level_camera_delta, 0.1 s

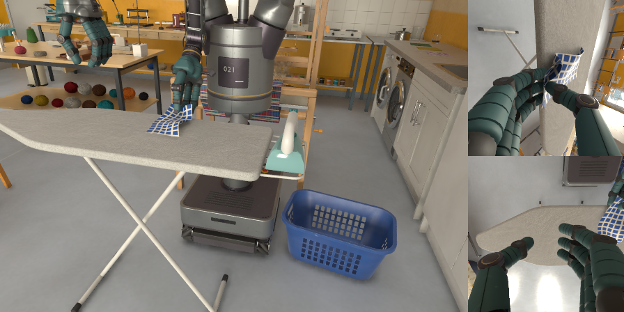R -555 239 1244, 1 100 0, 97 -1 -24, 60, tips 0 -45 232, 37 42 235, 0 43 235, -37 43 235. L -216 434 1251, -15 72 -67, -17 -69 -70, 0, tips 0 12 229, 37 -8 232, 0 -16 232, -37 -10 234. Camera 1340, 1 46 89, 100 -3 0

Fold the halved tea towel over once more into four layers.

R500500500500500500501t500500500i500500500m500500500r500500500 L501486506509500498500t500490496i500494504m500514494r500496501
